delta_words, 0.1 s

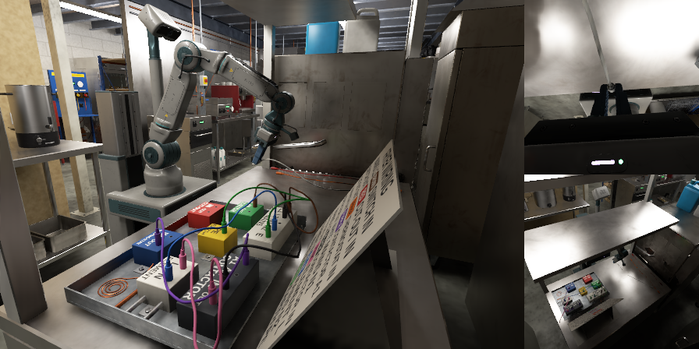R -16 232 998, -39 91 14, -36 -2 -93, 11. Base. Camera 356, 0 28 96, 100 -1 0

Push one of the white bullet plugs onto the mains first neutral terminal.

R right 7 up 15 near 53 tipnear 3 tipright 7 close 11 B500500500
